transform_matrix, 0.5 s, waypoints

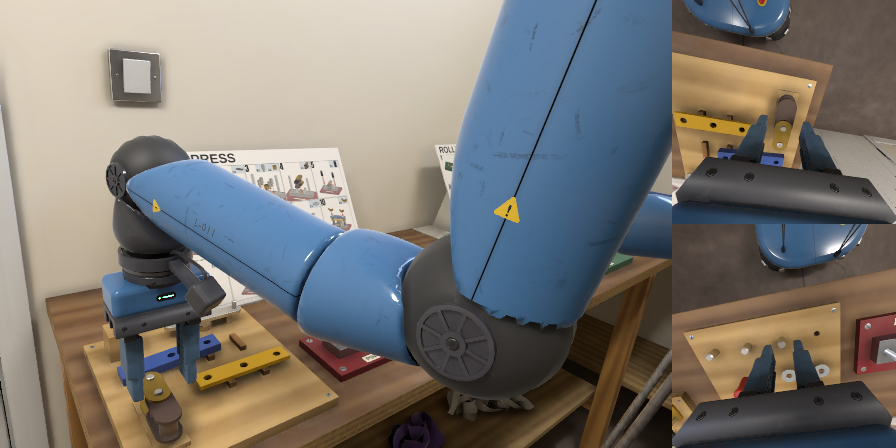R 416 -212 863, 0 0 -100, 1 100 0, 27. L 434 327 887, 0 0 -100, 0 100 0, 45. Base. Camera 2 450 1204, 74 -60 -30, -61 -79 7
right matrix: -1.000 0.006 -0.002 0.416 0.006 1.000 0.004 -0.212 0.002 0.004 -1.000 0.863; gripper: 0.027
left matrix: -1.000 -0.004 0.004 0.434 -0.004 1.000 -0.001 0.327 -0.004 -0.001 -1.000 0.887; gripper: 0.045
base: 0.000 0.000 0.000

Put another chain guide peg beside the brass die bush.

right matrix: -1.000 -0.003 0.005 0.414 -0.003 1.000 -0.001 -0.215 -0.005 -0.001 -1.000 0.840
left matrix: -1.000 -0.004 0.003 0.435 -0.004 1.000 -0.001 0.327 -0.003 -0.001 -1.000 0.886
